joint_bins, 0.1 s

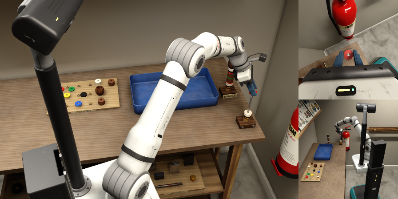R joints -32 42 78 -34 53 -95, 690 272 202, 40 -28 -87, -57 -82 0, 31. Torso joints 551. Base. Camera -71 -582 1138, 25 69 -68, 93 -36 -2

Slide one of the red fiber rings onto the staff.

128 129 128 127 127 129 0 128 128 128 128
